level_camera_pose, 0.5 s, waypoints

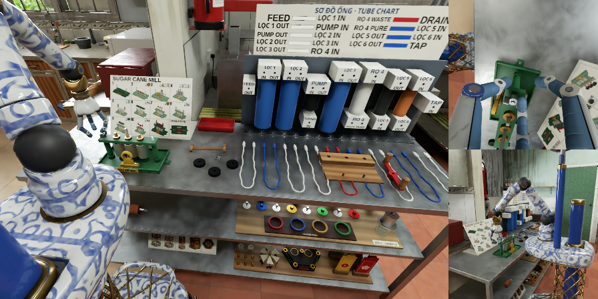R -537 507 820, 1 100 1, 37 -1 93, 41, tips 0 -31 147, 27 15 147, -21 10 145. Base. Camera 649, 0 59 80, 100 0 0
R366627455501600501537499593041t500500500i500500500m500500500 B500500500

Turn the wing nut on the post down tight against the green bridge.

R371627450501600501536499593050t500499500m494514502
